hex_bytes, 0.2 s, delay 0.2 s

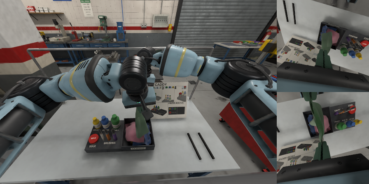R 10 328 396, -13 99 -5, -99 -13 -5, 3. L 15 311 270, 13 96 25, -99 15 -6, 2. Base. Camera 1454, 0 62 79, 100 0 0

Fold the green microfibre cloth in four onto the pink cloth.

8048007F8800800800F838008008007FF8077FCF91800800800
